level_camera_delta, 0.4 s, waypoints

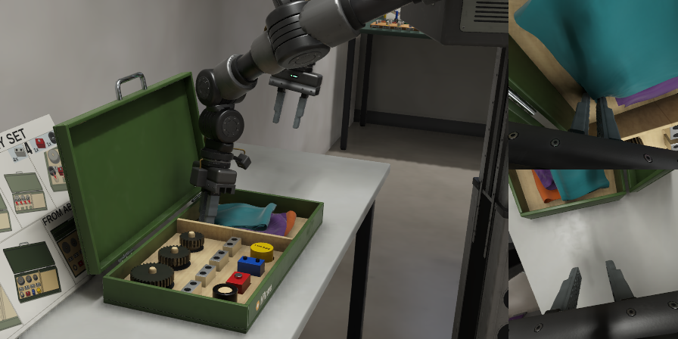R 92 443 1671, -17 98 -8, -94 -14 32, 38. L -77 606 1434, -12 97 -20, 54 -10 -84, 11. Base. Camera 632, 1 32 95, 100 -4 0

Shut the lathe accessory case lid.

R500500500 L500486500500500500500 B500500500
